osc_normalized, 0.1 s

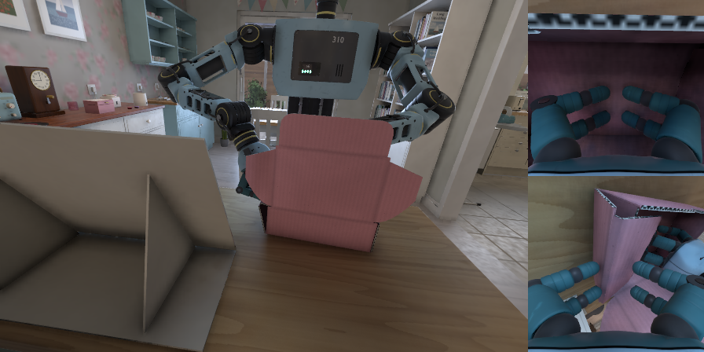R 456 -126 66, 37 51 -77, -7 85 53, 36, tips 19 -26 111, 19 26 111, -19 26 111, -19 -27 111. L 468 14 -5, 0 0 -100, 15 99 0, 13, tips 19 15 109, 19 -14 109, -19 -15 109, -19 15 109. Base. Camera 958 -128 323, -92 -4 -38, -7 100 5

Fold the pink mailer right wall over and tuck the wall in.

[0.020, 0.012, -0.022, -0.100, -0.037, -0.110, 0.35, 0.000, 0.000, 0.000, 0.000, 0.000, 0.000, 0.000, 0.000, 0.000, 0.000, 0.000, 0.000, 0.000, 0.000, 0.000, 0.000, 0.000, 0.000, 0.60, 0.000, 0.000, 0.000, 0.000, -0.007, 0.001, 0.000, 0.000, 0.000, 0.000, 0.000, 0.000, 0.000, 0.000, 0.000]
